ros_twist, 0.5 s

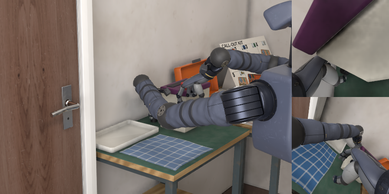R 469 79 151, 0 -1 -100, 91 41 -1, 60, tips 15 9 124, 23 84 125, 6 84 126, -10 41 66, -21 40 59. L 757 45 36, 19 -11 -98, -53 82 -20, 37, tips 15 -21 124, 23 -72 125, 6 -73 125, -10 -40 66, -21 -39 60. Base. Camera -884 1220 687, 79 -55 -27, -57 -82 0

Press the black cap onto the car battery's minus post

right_twist: {linear: {x: 0.000, y: 0.000, z: 0.000}, angular: {x: 0.00, y: 0.00, z: 0.00}}
right_gripper: {position: 0.060}
right_thumb: {thumb_x: 0.000, thumb_y: 0.000, thumb_z: 0.000}
right_index: {index_x: 0.000, index_y: 0.000, index_z: 0.000}
right_middle: {middle_x: 0.000, middle_y: 0.000, middle_z: 0.000}
right_ring: {ring_x: 0.000, ring_y: 0.000, ring_z: 0.000}
right_little: {little_x: 0.000, little_y: 0.000, little_z: 0.000}
left_twist: {linear: {x: 0.000, y: 0.000, z: -0.023}, angular: {x: 0.00, y: 0.00, z: 0.00}}
left_gripper: {position: 0.006}
left_thumb: {thumb_x: 0.007, thumb_y: -0.061, thumb_z: -0.024}
left_index: {index_x: -0.004, index_y: 0.031, index_z: -0.011}
left_middle: {middle_x: 0.000, middle_y: 0.029, middle_z: -0.011}
left_ring: {ring_x: 0.001, ring_y: 0.000, ring_z: -0.005}
left_little: {little_x: 0.000, little_y: 0.000, little_z: -0.003}
cmd_vel: {linear: {x: 0.000, y: 0.000}, angular: {z: 0.000}}
